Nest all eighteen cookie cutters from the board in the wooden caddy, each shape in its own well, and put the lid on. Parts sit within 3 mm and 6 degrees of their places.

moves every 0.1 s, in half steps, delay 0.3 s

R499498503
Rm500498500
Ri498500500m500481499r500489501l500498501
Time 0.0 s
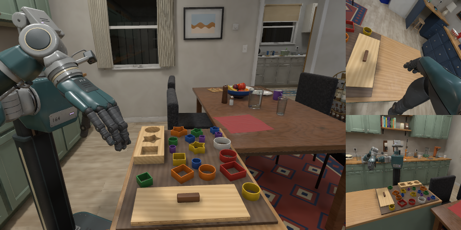C520 R463550350501600500592499462096t515488623i521606624m504606625r487607622l472604602e379546326

Ri496500500m500456485r500458494l502476507
Ri495500500m502444462r502436467l506446496
Rm502457456r503448447l507438468
Ri498500500m502481468r502476454l504461454
Rm501495486r501496475l502487462
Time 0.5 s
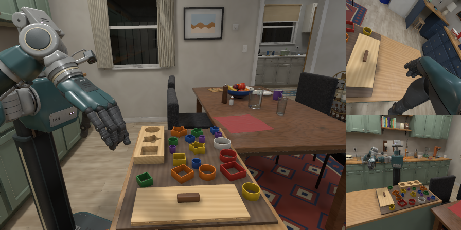C520 R463549350501600500592500462087t515488623i518605624m504574618r487579621l473591608e379545326

Rm500499493r500500493l500501483
Rm500500495
R498496504r500500498
R498490504l501500499e497492499
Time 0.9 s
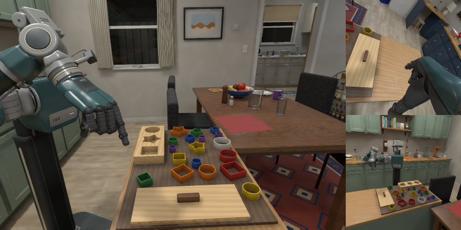C520 R463549350501600500592500462072t515488623i516605624m506543579r490540569l478539563e379545326

R499478503e497480499
R499470503e497470499
R499462503e497462499
R498452504e497456499
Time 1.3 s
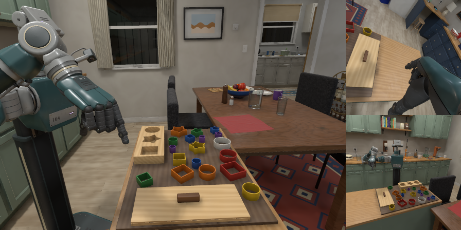C520 R463548350501600500592500462072t515488623i516605624m506544574r490540566l479539560e379545326

R498444504e500452500
R499440503e503450501
R499446503e500452500
R499452503e497456499
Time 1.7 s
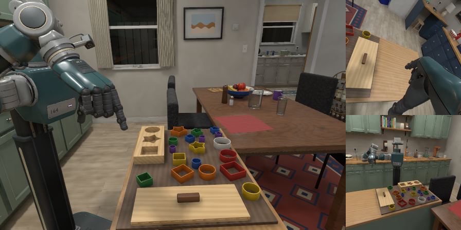C520 R463539350501600500592500462072t515488623i516605624m506544574r490540566l479539560e379537326

R498460504e497462499
R498462504e497464499
R499462503e497462499
R499458503e497460499
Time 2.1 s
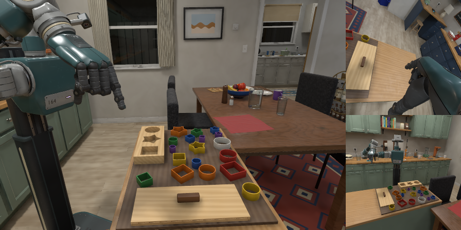C520 R463528350501600500592500462072t515488623i516605624m506544574r490540566l479539560e380526326

R498456504e497458499
R498454504e497458499
R498456504e497460499
R499458503e497460499
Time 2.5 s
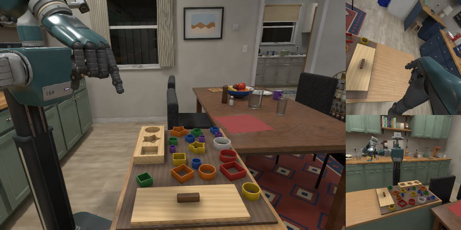C520 R463519349501600500592500462072t515488623i516605624m506544574r490540566l479539560e380517326

R500458504e500460500
R500458504e497458499
R498454504e497456499
R498454504e496456498
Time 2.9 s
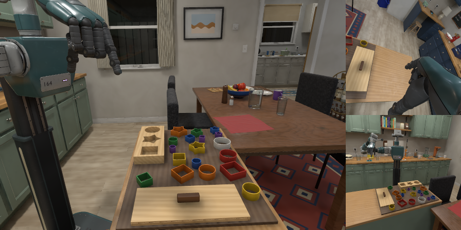C520 R463510349500600500592500462072t515488623i516605624m506544574r490540566l479539560e380508326

R498452504e497456499
R499454503e497458499
R499462503e497464499
R498468504e496468498
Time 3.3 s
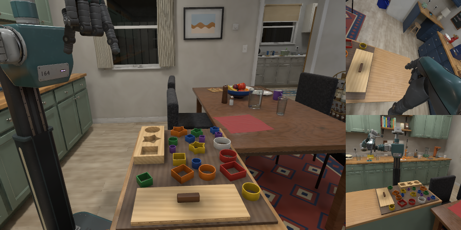C520 R463501350501600500592500462072t515488623i516605624m506544574r490540566l479539560e380499326

R498472504e492466498
R498478504e495474499
hold
hold
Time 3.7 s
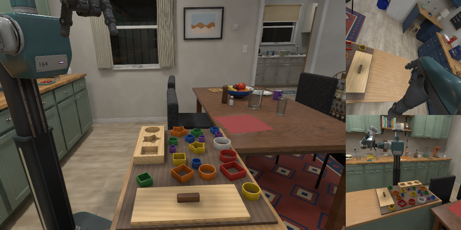C520 R463493350501600500592500462072t515488623i516605624m506544574r490540566l479539560e379490326

hold
hold
hold
B500500501
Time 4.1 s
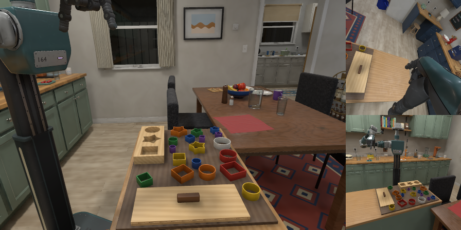C520 R463491350500600500592500462072t515488623i516605624m506544574r490540566l479539560e379487326

B500500506
B501500515
B502501525
B503501533
B503501541
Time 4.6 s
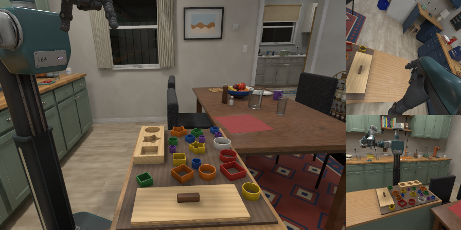C520 R464491351501600500593500463072t515488623i516605624m506544574r490540566l479539560e380487326

B504501549
B504502556
B505502561
B505502567
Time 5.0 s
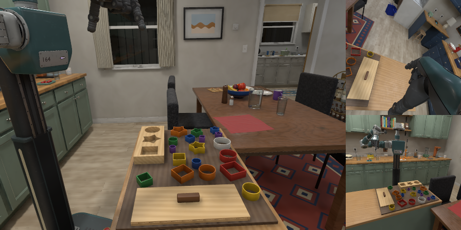C520 R476491362500600500596500473072t515488623i516605624m506544574r490540566l479539560e393487328

B505502572
B505503576
B506503579
B506502582
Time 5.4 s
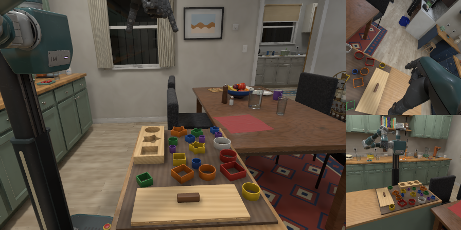C520 R493491386500600500600500492072t515488623i516605624m506544574r490540566l479539560e417487336

B506502583
B506503583
B506503582
B506502581
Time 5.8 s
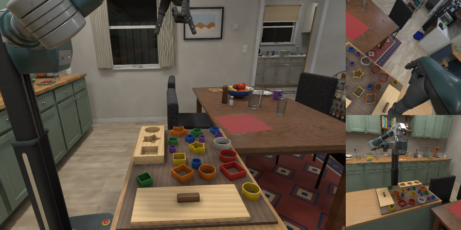C520 R508491420500600500599500516072t515488623i516605624m506544574r490540566l479539560e445487353

B506502578
B506502574
B505502569
B505502564
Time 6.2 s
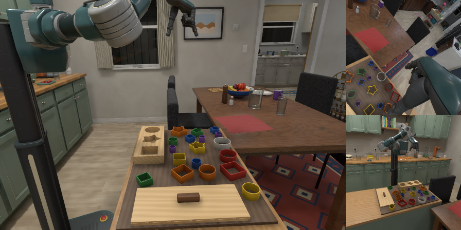C520 R514491457500600500592500539072t515488623i516605624m506544574r490540566l479539560e470487377

B504502559
B504502552
B503501544
B503501536
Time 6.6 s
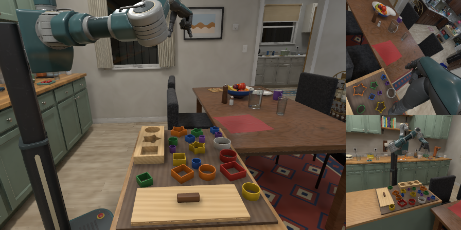C520 R512491488500600500582500557072t515488623i516605624m506544574r490540566l479539560e486487402

R497498499 B502501528
B501501520
B501500511
hold
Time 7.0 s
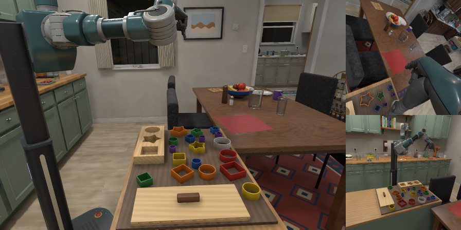C520 R508491507500600500574500567072t515488623i516605624m506544574r490540566l479539560e493487419

hold
hold
hold
hold
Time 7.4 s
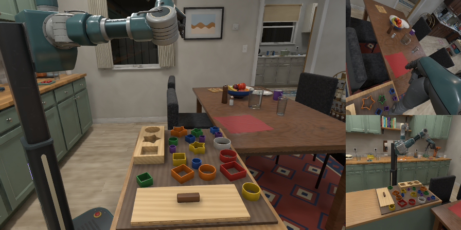C520 R507491512500600500572500569072t515488623i516605624m506544574r490540566l479539560e495487425

hold
R496500500501500502500
R491502505503500505500
R484506512506498510500
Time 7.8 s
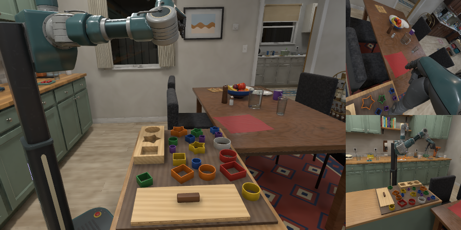C520 R507491511500600500572500569072t515488623i516605624m506544574r490540566l479539560e495487425

R475508520510496517500
R467510527514496524500
R461512533519496531500e499510494
R454510537523498538500
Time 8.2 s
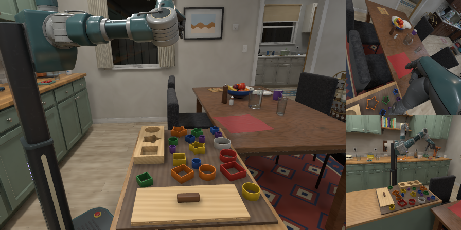C520 R505492513494600504572501570072t515488623i516605624m506544574r490540566l479539560e495488425

R447504539525500546500
R440498541528500553500e498524497
R439488542528502562500e498524492
R440476541529504571500e497528490
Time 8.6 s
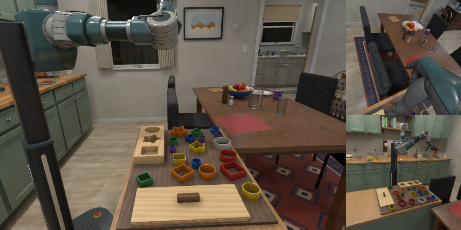C520 R496494521470594518569508572072t515488623i516605624m506544574r490540566l479539560e495490425

R447462539530508580500e496530493
R456450536529512587500e495530491
R474438530527514596500e493538488
R497428525525518604500e492538491
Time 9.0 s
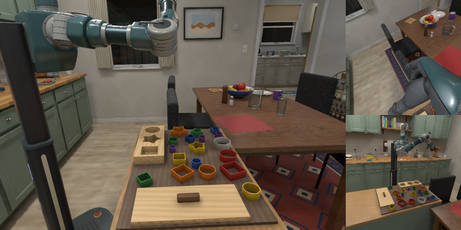C520 R482489531432563537562524574072t515488623i516605624m506544574r490540566l479539560e494496424

R522426522522520610500e491538489
R552430513521522616500e489538486
R583440506518522622500e488538488
R614458499515522626500e487538487
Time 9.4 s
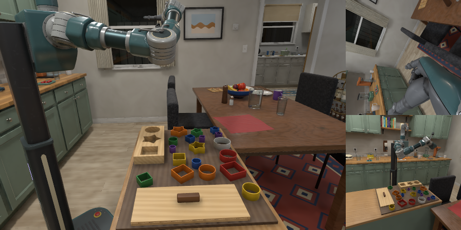C520 R479473538415495553544549576072t515488623i516605624m506544574r490540566l479539560e493503423

R638486492513524630500e486538485
R653518482511526631500e483540484
R659552474511524634500e482538483
R660588467511526634500e482536483
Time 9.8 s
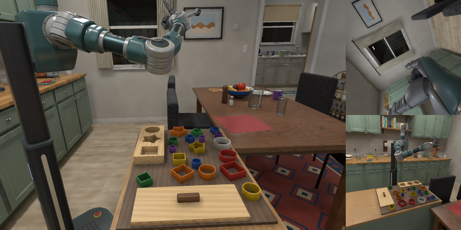C520 R501459539463427558504561579072t515488623i516605624m506544574r490540566l479539560e491510420

R650624458510528632500e481536484
R633652450511528631500e481534484
R613672439512532628500
R587690431510534625500
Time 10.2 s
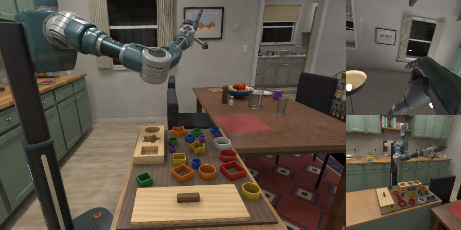C520 R540474532552430549468538587072t515488623i516605624m506544574r490540566l479539560e487517416

R566696420512538621500e480530486
R547696408514544620500e478532490
R533692396515550615500e478534495
R521678387516554607500e480532498
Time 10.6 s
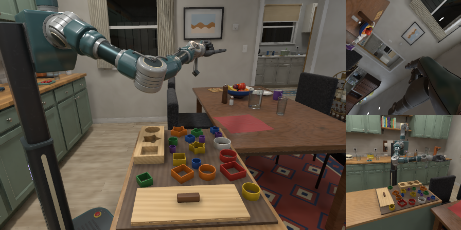C520 R565515517596502526474497596072t515488623i516605624m506544574r490540566l479539560e483524412

R512658385517556597500e481532504
R504630395516552581500e484530508
R495608410516546565500e485528509
R490588425514540554500e487524510
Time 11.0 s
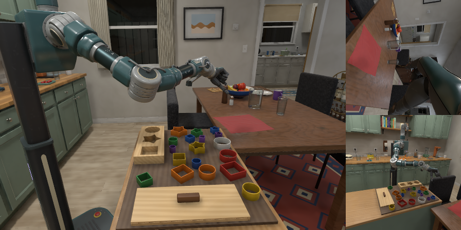C520 R571558493568574499522481596072t515488623i516605624m506544574r490540566l479539560e478531410

R485572437511532545500e490520511
R481560449508526537500e491518512
R481548460509522530500e492514510
R481538469507518524500e495510508
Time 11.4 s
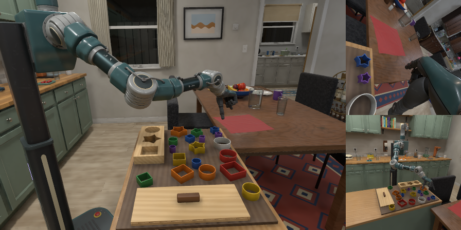C520 R568582474525597495559489580072t515488623i516605624m506544574r490540566l479539560e475537411

R487526478504512519500e497504507
R490512487502508511500e501502506
R495504496
hold
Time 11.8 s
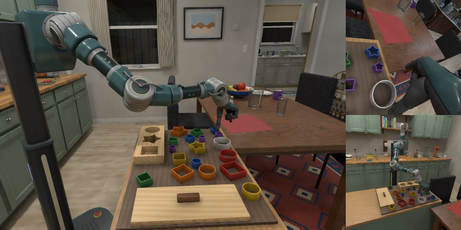C520 R564592466503600500572498569072t515488623i516605624m506544574r490540566l479539560e472540412

hold
R496496500
R496498500
R495516499
R493538500499500498500t500502500i500499500
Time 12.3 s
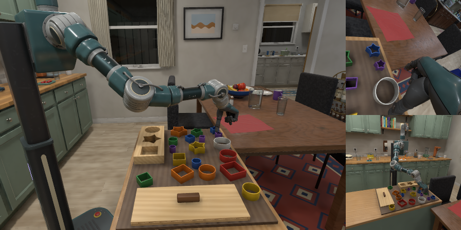C520 R563594465500600500574500568072t515488623i516605624m506544574r490540566l479539560e472541413

R491552501498498497500t500505501i499496501
R492552502
R491534501499500498500t500504501i500496501
R494512501i500497501
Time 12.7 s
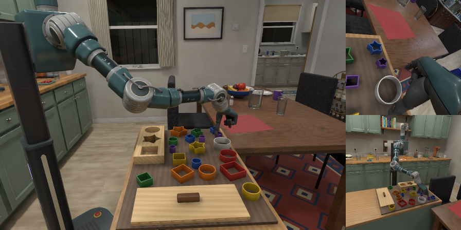C520 R563599465500600500573500568070t515489623i516604624m506544574r490540566l479539560e472542414

hold
hold
hold
hold
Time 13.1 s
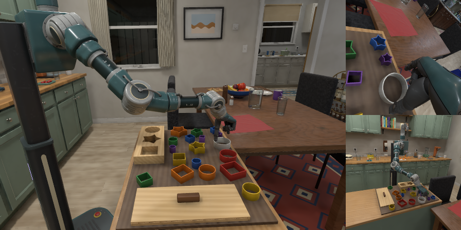C520 R562605465501600499573500568063t515494624i515600625m506544574r490540566l479539560e470544416

R495496499
R495494499
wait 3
R497514499
R498530501
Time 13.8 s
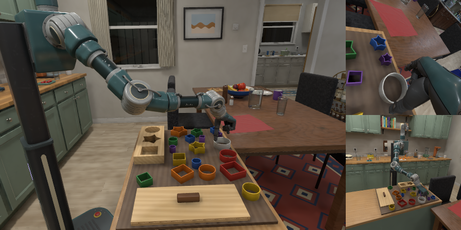C520 R562605465501600499573500568063t515494624i515599626m506544574r490540566l479539560e470544415

R497534502
R497526502t500503500i500498500
R497514499t500508500i500492500
Rt500512500i500489500
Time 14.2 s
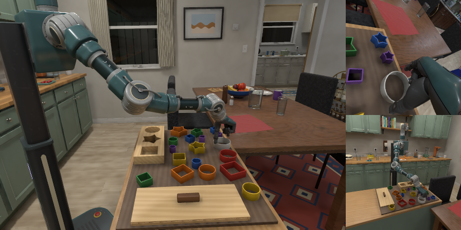C520 R562609465501600499573500568063t515494624i515599626m506544574r490540566l479539560e470545417

Rt500510500i500490500
Rt500503500i500499500m500500499l500500499
Rt500506501i500494501m500500497r500500498l500500497
Rt500510501i501490501r500500497
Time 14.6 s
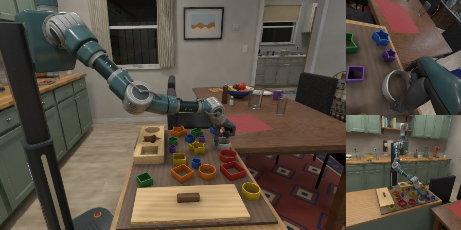C520 R562612465501600499573500568052t515501624i515592625m506544574r490540566l479539560e470546419

Rm500500497r500500497
R497494499t500512500i501488500m500500497r500500497l501501497
R497484499m500500497r500500497
R496472500m500500497r500500497
R496458500i500489501m500500497r500500497l500500498
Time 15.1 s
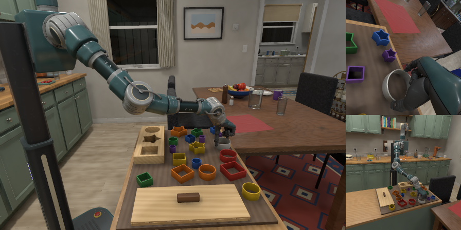C520 R562612465501600499573500568051t515502625i515592626m506544571r490540563l479539557e470546419

R493448500
R478454506t501512501m500500497r500501497l500500498
R457468514
R432478522m500500497l500501498
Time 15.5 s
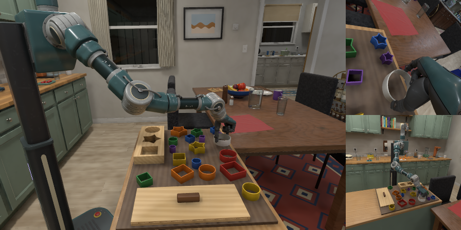C520 R562606465501600499573500568051t515502624i515592625m506544567r490540560l479540554e470545416

R411482530
R393488536m500501498r500501499
R386494539
R385498541
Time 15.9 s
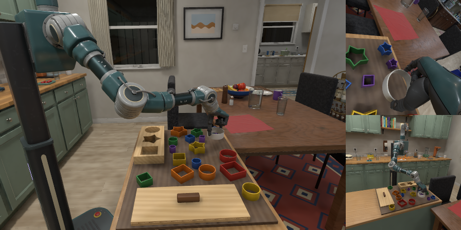C520 R552600469502600499573500568051t515502625i515592626m506544564r490540557l478541552e466545409

R387500540r499501499l500501499
R387498540
R384498540
R384500540
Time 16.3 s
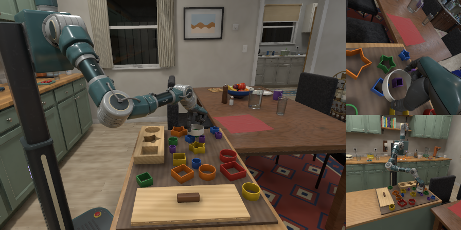C520 R528599477502600499573499568052t515502625i515592626m506545563r490541557l478541551e455550401

R387500540
R387502540
R388502539
R398502536
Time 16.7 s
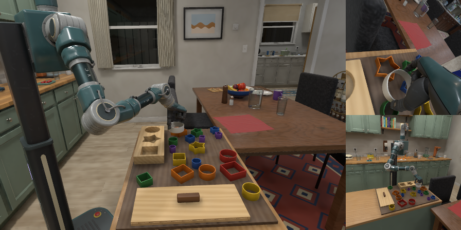C520 R504599486502600499573499568052t515502625i515592626m506545563r490542556l478542551e443556399

R412502532
R435502523
R457502514
R478502506501500502500
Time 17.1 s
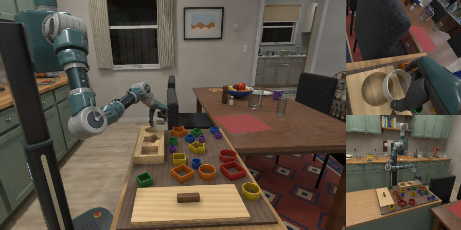C520 R482599495502600499573499568052t515502625i515592626m506545563r490542556l478542551e431562402

R492500502
hold
hold
hold
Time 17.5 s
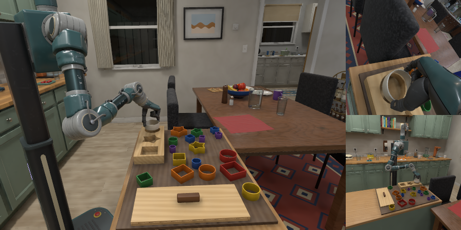C520 R474600497501600499573500568052t515502625i515592626m506545563r490542556l478542551e425564404

hold
R498500501
R498502501
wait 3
R499500498499500498500
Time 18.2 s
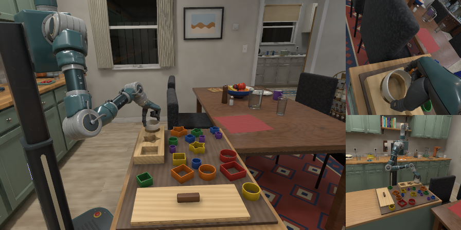C520 R474600497501600499573500568052t515502625i515592626m506545563r490542556l478542551e425564405

R500502500497500499500
R498508501
R498512501
R497518499
R497522499
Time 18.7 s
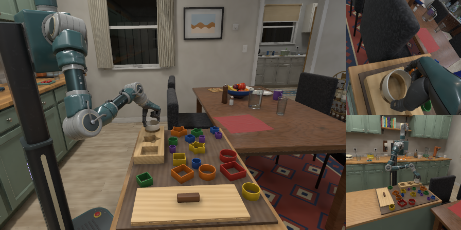C520 R474601497501600498573500568052t515502625i515592626m506545563r490542556l478542551e425565405

R496524500
R497522502
R498512501
hold
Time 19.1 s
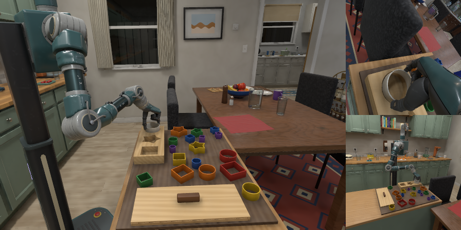C520 R474605497501600498573500568052t515502625i515592626m506545563r490542556l478542551e424565405

hold
hold
hold
Rt500506500i500494500r500501500
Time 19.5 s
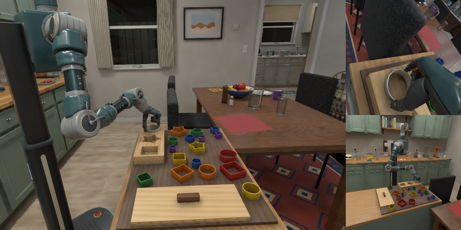C520 R474607497501600498573500568052t515502625i515592626m506545563r490542556l478542551e423565405

Rt500500499i500499500r500500499
Rt500499500i500501500r500499500
Rt500499500i500502500r500499500
R497490499t500498501i500502501
R499480498t500502500i500499500r500501500
R514478489t500500501i500499500m500500502r500500501l500499501
R533480478t500499500i500500499m500499506r500501504l501497503
R556484461m500498507r500499505l500499504
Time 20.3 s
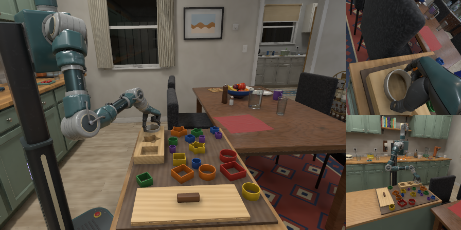C520 R474606497501600498573500568055t515500624i515595625m506545563r490541556l478542551e424565405

R574490448i500501500m500499507l501498506
R586494437m500500506r500499506
R591498434l500500503
R595498433r500500504l500500502
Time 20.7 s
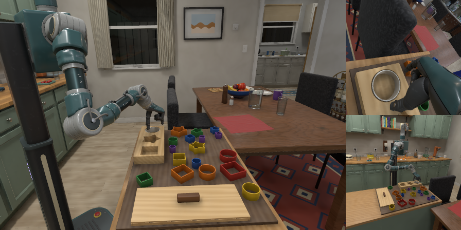C520 R481602492501600498573500568055t515499625i515595625m506544568r490542559l478540553e429562401

R595498433m500500501r500500502l500500502
R595500433
R595500433l501500501
R597498432
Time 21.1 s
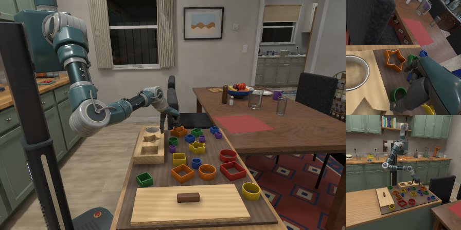C520 R501602478501600498573500568056t515499625i515595625m506544573r490540565l478540558e439553392

R595500433
R595502433
R594506431e539478511
R595508433
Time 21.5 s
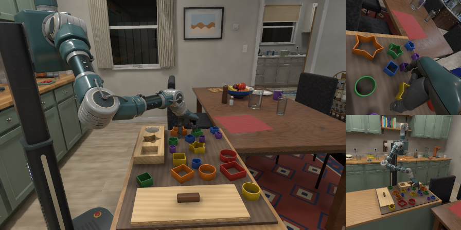C520 R522602463501600498573501568056t515499625i515595625m506543574r490540566l479539559e449543387

R592510435501500497500
R583508440
R571508448
R552506462
